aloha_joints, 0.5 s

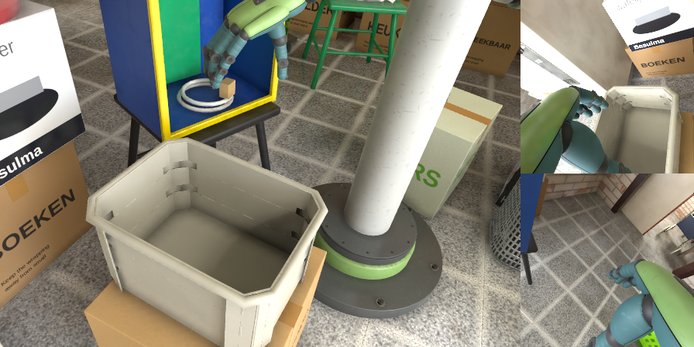R joints -29 31 35 113 51 -65 -16, 342 -497 827, 0 0 -100, 100 0 0, 96, tips 15 -12 123, 21 106 124, 4 106 125, -13 107 122, -28 104 102. L joints -28 16 12 122 6 -61 24, 344 366 755, 1 -1 -100, -92 -38 0, 91, tips 15 6 124, 21 -99 126, 4 -100 125, -13 -100 122, -28 -100 105. Camera 244 903 1024, 9 -75 -65, -98 -19 8
[-0.487, 0.283, 0.212, 2.123, 0.111, -1.068, 0.424, 0.94, 0.015, 0.006, 0.124, 0.021, -0.099, 0.126, 0.004, -0.100, 0.125, -0.013, -0.100, 0.122, -0.028, -0.100, 0.105, -0.498, 0.549, 0.619, 1.980, 0.891, -1.134, -0.275, 1.00, 0.015, -0.012, 0.123, 0.021, 0.106, 0.124, 0.004, 0.106, 0.125, -0.013, 0.107, 0.122, -0.028, 0.104, 0.102]

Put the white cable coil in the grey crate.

[-0.367, 0.222, -0.006, 1.956, 0.042, -0.955, 0.392, 0.60, 0.015, -0.018, 0.124, 0.021, -0.082, 0.126, 0.004, -0.085, 0.125, -0.012, -0.083, 0.122, -0.027, -0.085, 0.109, -0.498, 0.549, 0.619, 1.981, 0.891, -1.133, -0.275, 1.00, 0.015, -0.012, 0.123, 0.021, 0.106, 0.124, 0.004, 0.106, 0.125, -0.013, 0.107, 0.122, -0.028, 0.104, 0.102]
